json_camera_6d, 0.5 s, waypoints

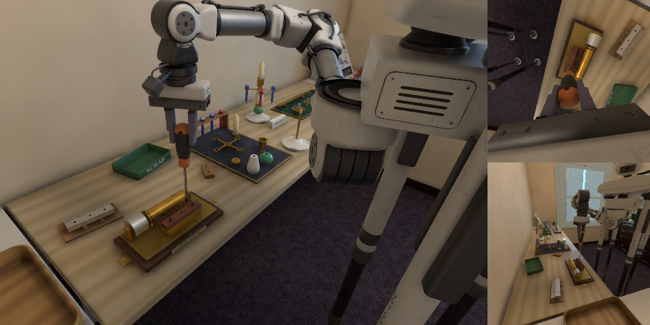R -129 -53 613, -5 85 52, -99 -10 6, 31. Base. Camera 1348, 5 -84 -54
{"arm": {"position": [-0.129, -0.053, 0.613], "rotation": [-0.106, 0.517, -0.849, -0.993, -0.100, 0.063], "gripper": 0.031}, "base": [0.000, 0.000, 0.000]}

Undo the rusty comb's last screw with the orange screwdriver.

{"arm": {"position": [-0.140, -0.044, 0.597], "rotation": [-0.935, 0.153, -0.320, -0.352, -0.500, 0.791], "gripper": 0.001}, "base": [0.000, 0.000, 0.000]}
